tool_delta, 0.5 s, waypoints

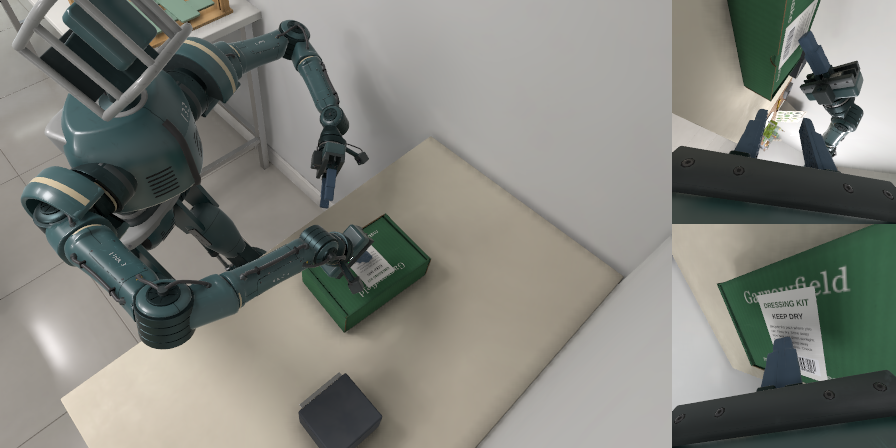R 91 951 572, 50 79 36, -63 62 -48, 0. L 3 915 705, -8 26 -96, 20 -94 -27, 40. Base. Camera 1046, 2 82 57, 100 -3 0

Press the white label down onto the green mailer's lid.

R473510512500501501500 L500500500 B500500500
